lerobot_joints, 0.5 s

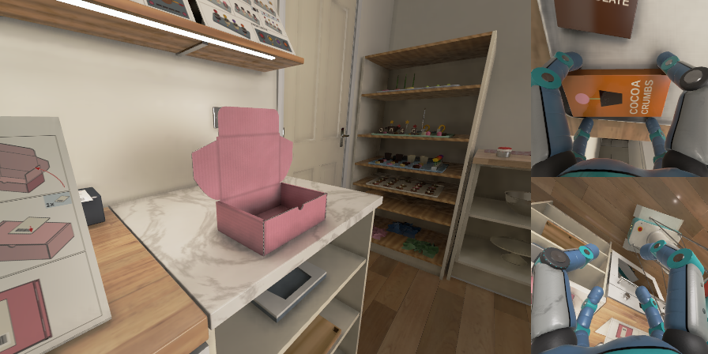R joints 93 57 -60 106 -73 103 101, 411 -183 284, -1 0 -100, -88 48 1, 61, tips 0 -38 123, 38 0 123, 0 37 123, -37 0 123. L joints 17 108 -98 59 -11 49 -140, 64 827 23, -1 2 -100, 51 -86 -2, 102, tips 0 58 123, 57 0 123, 0 -58 123, -58 0 123. Torso joints 484. Base. Head 24 14. Camera 161 38 259, 89 40 -24, 41 -91 0
{"right_j1.pos": 92.6, "right_j2.pos": 56.8, "right_j3.pos": -60.4, "right_j4.pos": 106.1, "right_j5.pos": -72.6, "right_j6.pos": 102.8, "right_j7.pos": 100.6, "right_grip.pos": 49, "right_thumb_x.pos": 0.0, "right_thumb_y.pos": -37.6, "right_thumb_z.pos": 123.1, "right_index_x.pos": 37.5, "right_index_y.pos": 0.0, "right_index_z.pos": 122.9, "right_middle_x.pos": 0.0, "right_middle_y.pos": 37.3, "right_middle_z.pos": 123.2, "right_ring_x.pos": -37.3, "right_ring_y.pos": 0.0, "right_ring_z.pos": 122.8, "left_j1.pos": 16.6, "left_j2.pos": 107.9, "left_j3.pos": -97.8, "left_j4.pos": 58.9, "left_j5.pos": -11.0, "left_j6.pos": 48.9, "left_j7.pos": -139.6, "left_grip.pos": 81, "left_thumb_x.pos": 0.0, "left_thumb_y.pos": 57.6, "left_thumb_z.pos": 123.4, "left_index_x.pos": 57.2, "left_index_y.pos": 0.0, "left_index_z.pos": 123.2, "left_middle_x.pos": 0.0, "left_middle_y.pos": -57.6, "left_middle_z.pos": 123.5, "left_ring_x.pos": -58.1, "left_ring_y.pos": 0.0, "left_ring_z.pos": 123.3, "t1.pos": 484.2, "forward.pos": 0.0, "left.pos": 0.0, "turn_left.pos": 0.0, "pan.pos": 24.1, "tilt.pos": 13.9}

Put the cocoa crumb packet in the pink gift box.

{"right_j1.pos": 92.8, "right_j2.pos": 56.5, "right_j3.pos": -60.5, "right_j4.pos": 105.9, "right_j5.pos": -72.6, "right_j6.pos": 102.9, "right_j7.pos": 100.8, "right_grip.pos": 49, "right_thumb_x.pos": 0.0, "right_thumb_y.pos": -37.3, "right_thumb_z.pos": 123.1, "right_index_x.pos": 37.9, "right_index_y.pos": 0.0, "right_index_z.pos": 123.0, "right_middle_x.pos": 0.0, "right_middle_y.pos": 37.1, "right_middle_z.pos": 122.9, "right_ring_x.pos": -38.5, "right_ring_y.pos": 0.0, "right_ring_z.pos": 122.7, "left_j1.pos": 17.1, "left_j2.pos": 106.3, "left_j3.pos": -97.2, "left_j4.pos": 57.9, "left_j5.pos": -12.0, "left_j6.pos": 48.7, "left_j7.pos": -138.3, "left_grip.pos": 81, "left_thumb_x.pos": 0.0, "left_thumb_y.pos": 57.7, "left_thumb_z.pos": 123.3, "left_index_x.pos": 57.5, "left_index_y.pos": 0.0, "left_index_z.pos": 123.1, "left_middle_x.pos": 0.0, "left_middle_y.pos": -57.4, "left_middle_z.pos": 123.6, "left_ring_x.pos": -57.5, "left_ring_y.pos": 0.0, "left_ring_z.pos": 123.4, "t1.pos": 484.1, "forward.pos": 0.0, "left.pos": 0.0, "turn_left.pos": 0.0, "pan.pos": 23.9, "tilt.pos": 13.9}
